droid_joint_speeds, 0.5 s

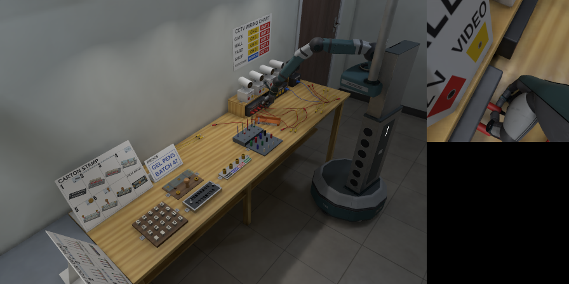R joints -38 78 67 17 133, 583 425 28, 22 73 -64, 9 -67 -74, 4, tips 19 33 107, 18 59 108, 6 45 62. Torso joints 778. Base. Camera -896 1890 1243, 67 -45 -59, -59 -80 -6

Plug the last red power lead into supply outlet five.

[0.00, 0.00, 0.00, 0.00, 0.00, 0.83, -0.003, -0.011, -0.003, -0.002, 0.016, 0.000, 0.000, -0.003, 0.022, 0.000, 0.000, 0.000, 0.000]
